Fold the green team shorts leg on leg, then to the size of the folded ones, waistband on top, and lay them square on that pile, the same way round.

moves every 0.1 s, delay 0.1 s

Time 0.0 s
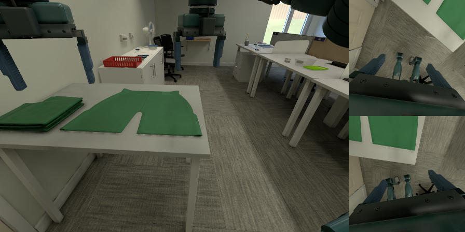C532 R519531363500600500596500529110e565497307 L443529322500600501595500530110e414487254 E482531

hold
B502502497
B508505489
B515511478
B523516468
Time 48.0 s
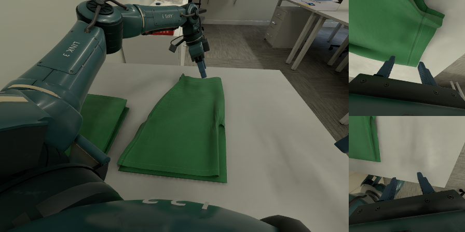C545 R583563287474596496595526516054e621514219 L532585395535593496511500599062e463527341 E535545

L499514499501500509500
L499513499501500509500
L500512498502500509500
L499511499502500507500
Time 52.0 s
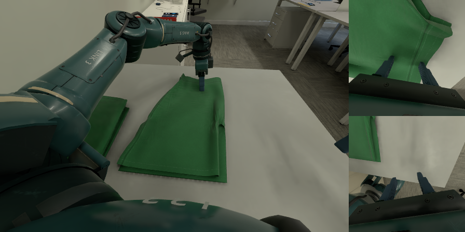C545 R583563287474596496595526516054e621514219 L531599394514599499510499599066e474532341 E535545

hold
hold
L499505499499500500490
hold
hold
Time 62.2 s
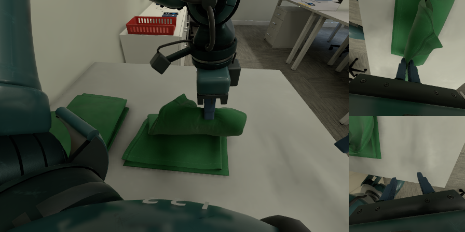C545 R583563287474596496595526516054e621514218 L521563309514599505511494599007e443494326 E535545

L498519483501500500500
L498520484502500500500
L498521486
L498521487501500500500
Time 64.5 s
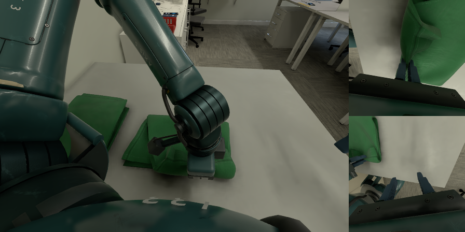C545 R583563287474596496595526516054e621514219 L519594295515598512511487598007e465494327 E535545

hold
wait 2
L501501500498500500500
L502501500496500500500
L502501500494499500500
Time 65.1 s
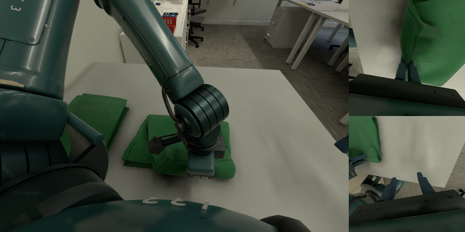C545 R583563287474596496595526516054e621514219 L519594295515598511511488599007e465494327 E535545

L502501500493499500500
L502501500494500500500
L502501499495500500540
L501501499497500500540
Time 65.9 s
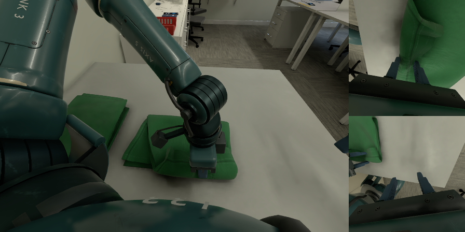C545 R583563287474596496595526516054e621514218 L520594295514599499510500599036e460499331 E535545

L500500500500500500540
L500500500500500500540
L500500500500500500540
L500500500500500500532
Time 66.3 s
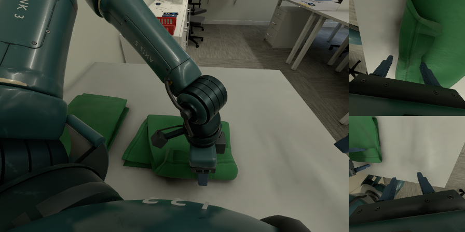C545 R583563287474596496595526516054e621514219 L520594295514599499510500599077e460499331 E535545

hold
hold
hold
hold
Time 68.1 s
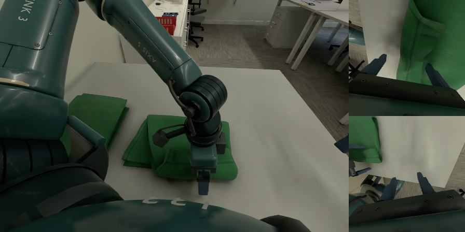C545 R583563287474596496595526516054e621514218 L520595293513599493510506599104e459501332 E535545

L500499495496500501496
L500499494496500501500
L499498493496500500496
L499498493496500500500
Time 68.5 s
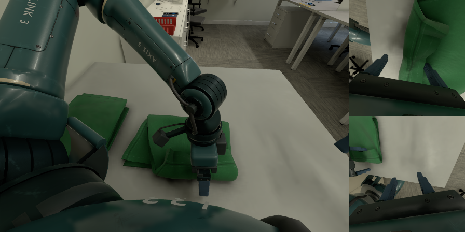C545 R583563287474596496595526516054e621514218 L520595291512598486510512599096e458503333 E535545

L499498493496500501500
L500499494496500501496
L500499494496500500500
L499498493496500500495
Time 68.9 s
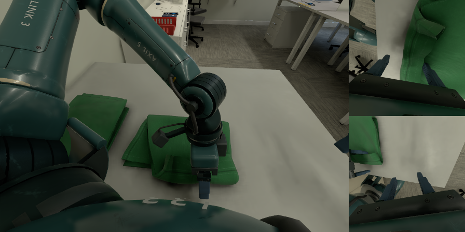C545 R583563287474596496595526516054e621514219 L519594288511597481510518598088e457504334 E535545

L499498493496500500500
L499499493497500500500
L499500493497500500495
L499499493496500501500
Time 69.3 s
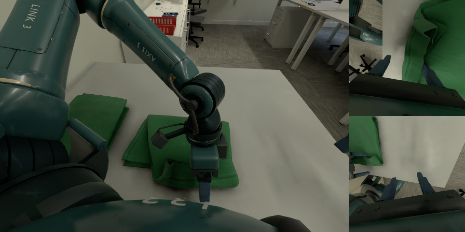C545 R583563287474596496595526516054e621514218 L519593285511596475510523597084e457506334 E535545

L499499493496500501495
L500499494496500500500
L499499493496500500500
L499499493496500500495
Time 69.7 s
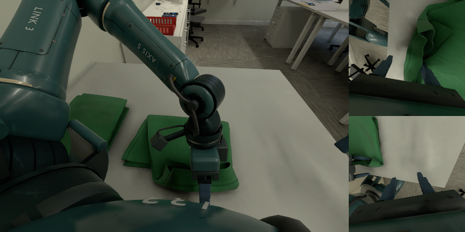C545 R583563287474596496595526516054e621514219 L519593282511595470510529595074e456507335 E535545

L499500493496500501500
L499500494496500501496
L500500494497500500500
L500500494497500500496
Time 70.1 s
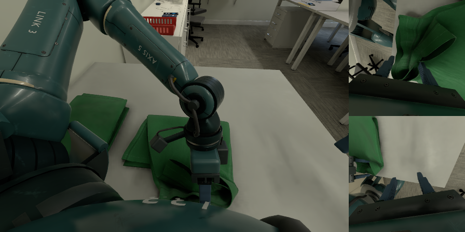C545 R583563287474596496595526516054e621514219 L518593280510593465510535593065e456509336 E535545

L499500493497500500500
L499500493497500500500e503499499
L499500493497500501497e503499500
L500500494
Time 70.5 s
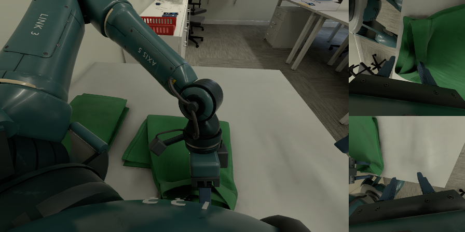C545 R583563287474596496595526516054e621514218 L518592277510592461510538592061e457510336 E535545

L500499494498500500497
L499499494497500500500
L499500494497500500497
L500500495498500500500
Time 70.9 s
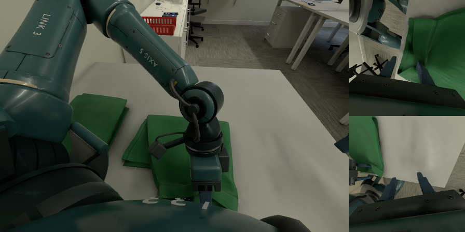C545 R583563287474596496595526516054e621514219 L518592274509590457509542590055e457511337 E535545

L500500495498500500500
L499500496
L499500497499500500500
L500500498
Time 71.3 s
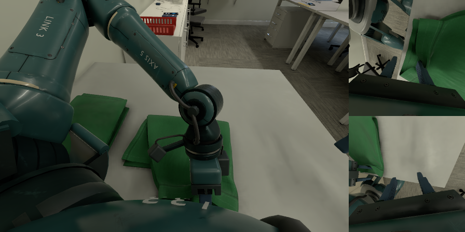C545 R583563287474596496595526516054e621514218 L517592272509589455510544589052e458512337 E535545

L500500499499500500497
hold
hold
hold
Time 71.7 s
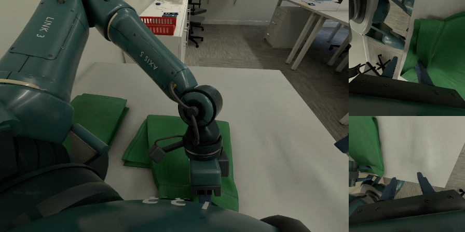C545 R583563287474596496595526516054e621514218 L517592271509588454510545589049e458512337 E535545

hold
L500500499500500500497
L500500498499500500492
L500499497
L500498497498500501494
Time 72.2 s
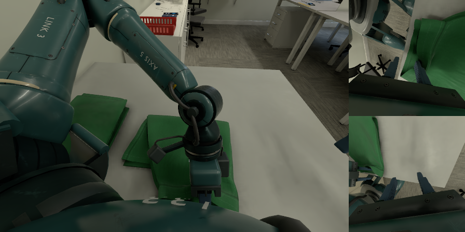C545 R583563287474596496595526516054e621514219 L517592271509588453510546588041e458512337 E535545

L500498497
L500497498498500500493
L500496498498500500500
L500495499498500500500
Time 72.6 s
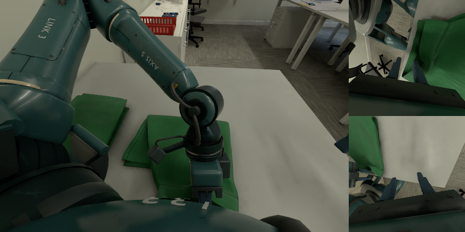C545 R583563287474596496595526516054e621514218 L517591270508587451509548587027e458513338 E535545

L500491500500500500500
L500485500502500500500
L500479500504500500500
L500476501504500500503
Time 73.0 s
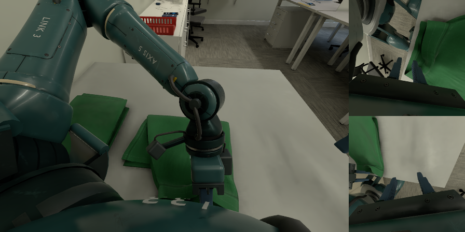C545 R583563287474596496595526516054e621514218 L517587270508587451509548587028e456512337 E535545

L500477502505498500500
L501480503505495501507
L502483504506492502500
L503484507508489503506e496475486
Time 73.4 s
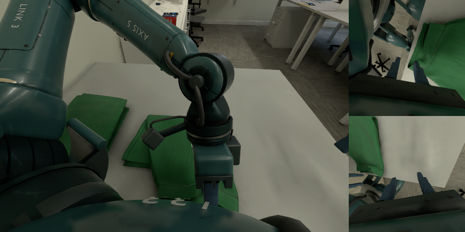C545 R583563287474596496595526516054e621514219 L517577270510590458506542591037e453505334 E535545

L503485509509488503500
L504486511508488503507
L506487513508489503500
L506488515508489503506
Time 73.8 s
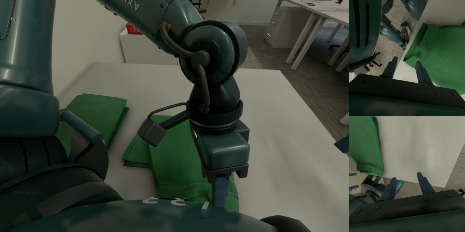C545 R583563287474596496595526516054e621514219 L519570274512595471488530595051e452495328 E535545

L507488516508489503500
L507489517508489502505
L507491518507489502500
L507492518507490503506
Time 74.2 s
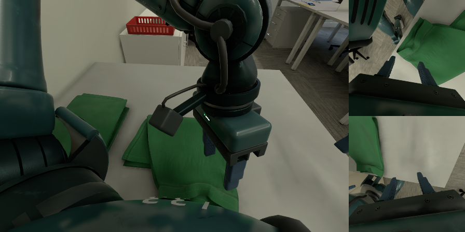C545 R583563287474596496595526516054e621514218 L522565281512598485471518594062e452488322 E535545

L508493518507491503500
L508494517507491502504
L507496516506492502500e506490490
L506496516505493502503
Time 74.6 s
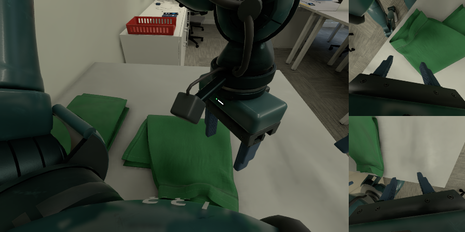C545 R583563287474596496595526516054e621514219 L525562289510599496457508590072e454484319 E535545

L506497515505494501500
L505498513504494501500
L503499508
L501500502501499500500
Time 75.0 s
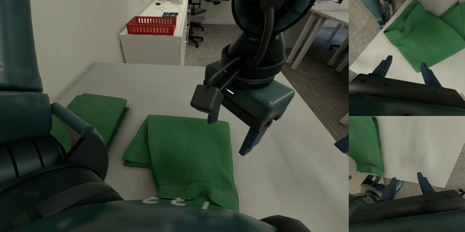C545 R583563287474596496595526516054e621514219 L528561295507600504448501585075e456482316 E535545

L500500500
hold
hold
B500499505
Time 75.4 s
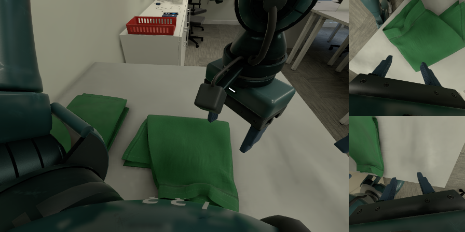C545 R583563287474596496595526516054e621514219 L528561296507600505447500585075e457482316 E535545

B500498515
B500496526
B500494537
B500492546
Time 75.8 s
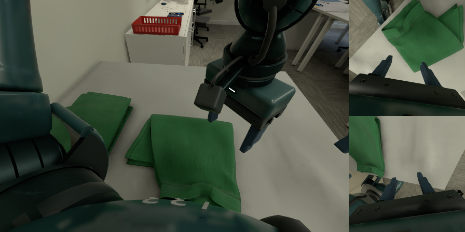C545 R583563287474596496595526516054e621514218 L528561296507600505447500585075e457482316 E535545

B500491554
B500490561
B500490568
B500489573
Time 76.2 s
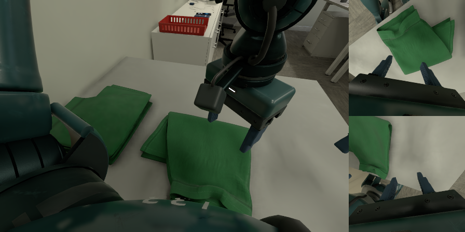C545 R583563287474596496595526516054e621514219 L528561296507600505447500585075e457482316 E535545

B500488576
B500487578
B500487579
B501488578
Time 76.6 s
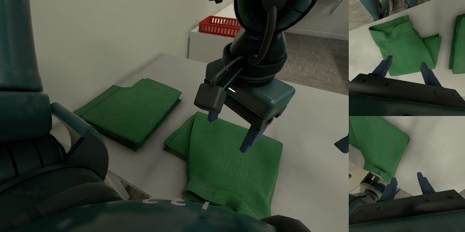C545 R583563287474596496595526516054e622514222 L528561296507600505447500585075e454482314 E535545

B501488576
B500489572
B500490566
B500491559
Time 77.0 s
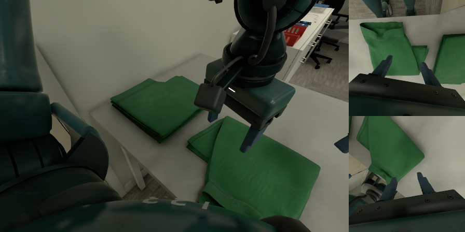C545 R583563287474596496595526516054e621514219 L528561296507600505447500585075e456482316 E535545

B500491552
B500493544
B500495534
B500496523
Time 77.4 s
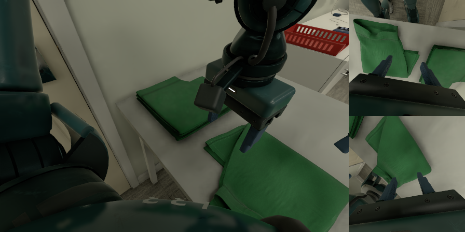C545 R583563287474596496595526516054e621514220 L528561296507600505447500585075e455482315 E535545

B500498513
hold
hold
hold
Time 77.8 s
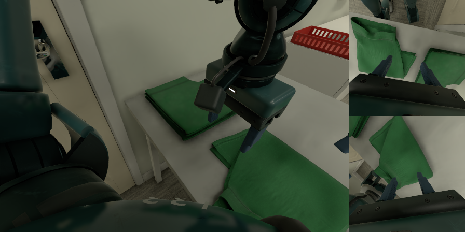C545 R583563287474596496595526516054e621514219 L528561296507600505447500585075e456482316 E535545

hold
E493501
E472504
E443508
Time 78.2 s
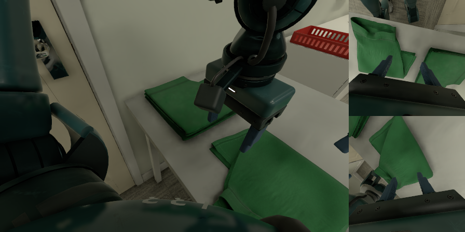C545 R583563288474596496595526516054e621514219 L527561296507600505447500585075e456482315 E535545

E421510
E419510
E440508
hold
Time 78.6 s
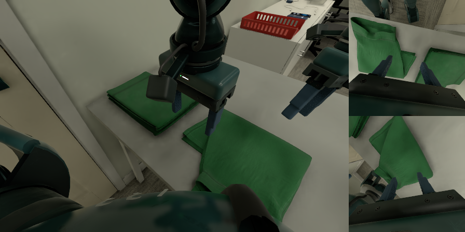C547 R563562308476596489587526542054e619513253 L508560301506600506425500567075e434481300 E519547

hold
hold
hold
hold
